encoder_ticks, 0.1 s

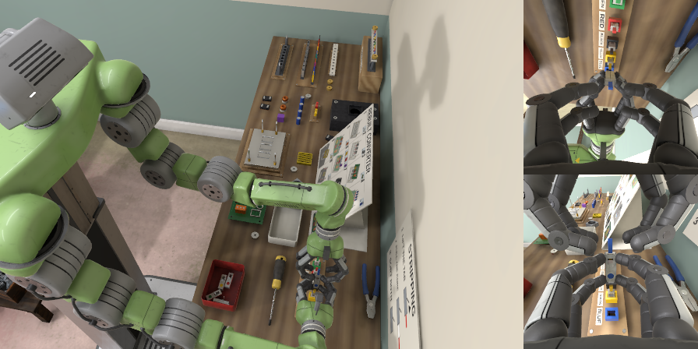R joints 3 22 35 31 106 -113 34, 610 7 952, 0 93 -36, 100 0 0, 10, tips 19 -13 145, 18 13 146, -18 13 146, -18 -14 146. L joints -10 22 61 25 67 -128 -113, 613 11 990, 1 -35 -94, 100 9 -2, 31, tips 19 24 131, 18 -24 131, -18 -24 130, -18 24 130. Torso joints 722. Base. Camera 541 -468 1990, -11 62 -78, 98 18 0
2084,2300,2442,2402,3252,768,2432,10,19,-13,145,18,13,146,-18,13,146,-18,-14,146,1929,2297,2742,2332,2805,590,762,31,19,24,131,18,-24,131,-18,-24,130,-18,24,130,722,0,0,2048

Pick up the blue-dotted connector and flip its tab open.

2084,2300,2443,2403,3252,767,2433,0,19,10,133,17,-20,126,-19,-21,126,-19,18,128,1940,2262,2776,2332,2776,657,913,31,18,24,131,18,-24,130,-18,-25,130,-18,23,131,722,0,0,2048
